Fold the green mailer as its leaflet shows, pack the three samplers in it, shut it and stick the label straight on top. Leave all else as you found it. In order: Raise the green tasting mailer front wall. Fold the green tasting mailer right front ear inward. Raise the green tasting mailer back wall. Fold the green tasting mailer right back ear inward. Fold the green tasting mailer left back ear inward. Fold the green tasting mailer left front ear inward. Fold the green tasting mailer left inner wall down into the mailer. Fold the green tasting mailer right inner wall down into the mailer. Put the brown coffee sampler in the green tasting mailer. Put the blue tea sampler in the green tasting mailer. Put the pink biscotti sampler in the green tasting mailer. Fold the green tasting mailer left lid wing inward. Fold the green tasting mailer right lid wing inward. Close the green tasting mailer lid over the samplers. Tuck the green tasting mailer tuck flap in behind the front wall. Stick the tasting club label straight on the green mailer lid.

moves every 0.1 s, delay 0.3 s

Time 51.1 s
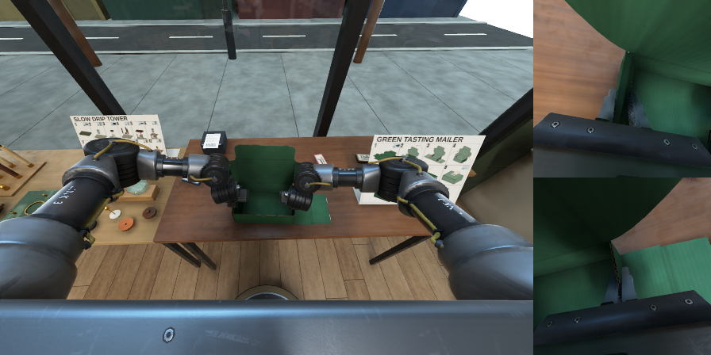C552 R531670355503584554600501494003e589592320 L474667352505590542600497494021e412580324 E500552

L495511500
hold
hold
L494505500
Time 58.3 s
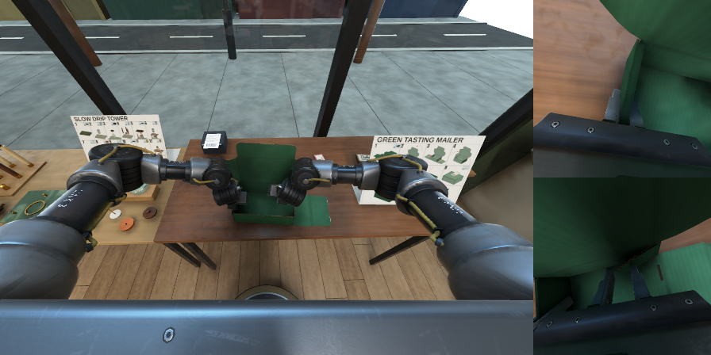C552 R516664358486582555598520494029e588591321 L473672351503592540600500493009e414583323 E500552

hold
R501501501
R502501501
hold
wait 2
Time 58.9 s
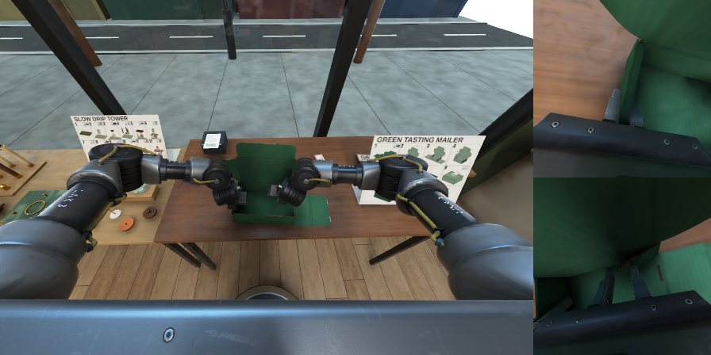C552 R516664358486582555598521494029e588591321 L473672351503592540600500493009e413583323 E500552

R501499478494498503500
R503495459488496508479
R504482460483493516500
R506469475481492522477
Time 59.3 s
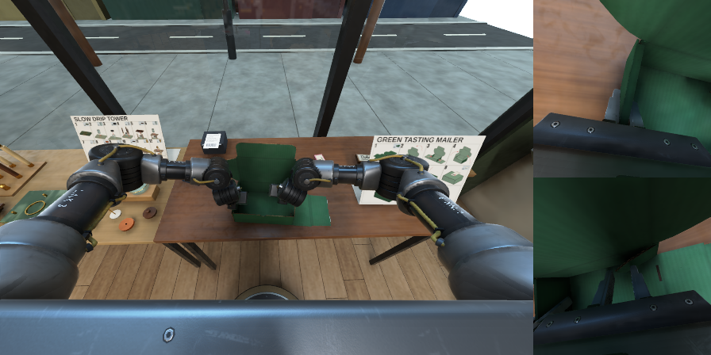C552 R516664357486582555598521494029e589591321 L473672351503592540600500493009e413583323 E500552

R519468490485494521500
R533477497492497517500
R545489500498499512500
R552495502501500510500
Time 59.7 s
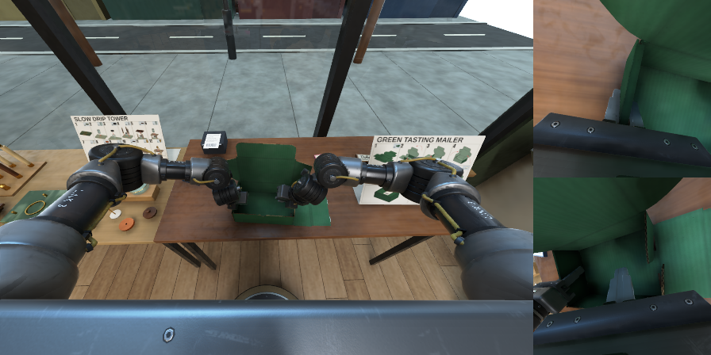C552 R518655343462586533591541496000e603589317 L473672352503592540600500493009e413583323 E500552

R555501502502501509500e554494454
R555505503502502509500 Le500503499
R554509503503502508500
R554512504503502508500
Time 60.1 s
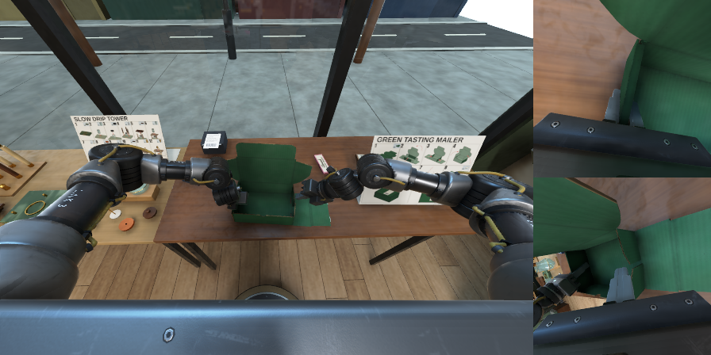C552 R537651343448580531583556495000e627587302 L473672351503592540600500493009e413583323 E500552

R554514504503502508500
R553516504503502508500
R543523503502501506500 L500506501503499497500
R533532502501501504500 L499506501503499495500
